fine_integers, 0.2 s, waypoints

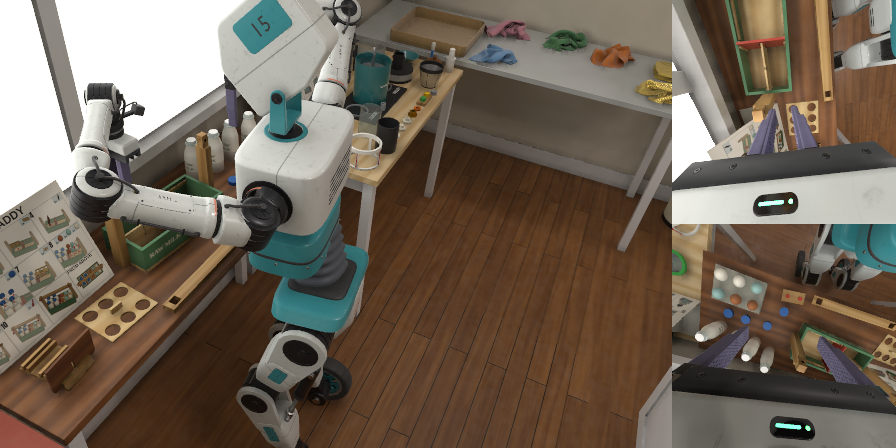R 310 -291 322, 0 0 -100, 0 100 0, 128. L 457 121 278, 1 0 -100, -98 22 -1, 28. Base. Camera -339 1110 1184, 18 -75 -64, -96 -29 6
30971,-29131,32211,-3,31379,4,12800,45676,12104,27765,-19629,24464,-145,2778,0,0,0

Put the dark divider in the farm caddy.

30981,-29093,32214,-3,31380,-23,12800,44919,17523,26365,-19993,24259,14,2779,0,-1,-2
